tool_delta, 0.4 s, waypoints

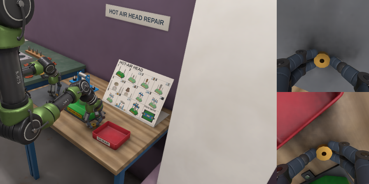R -165 689 903, 0 100 0, -90 0 -43, 19, tips 0 -18 145, 12 17 146, -12 18 146. L -461 686 1179, 0 100 0, 21 0 98, 20, tips 0 19 145, 12 -17 146, -12 -18 147. Base. Camera 706, 5 46 89, 99 -10 0

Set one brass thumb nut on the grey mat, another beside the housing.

R500500499500500499503t500498500i500503500m500503500 L500500500500500500503t500502500i500497500m500497500 B500500500
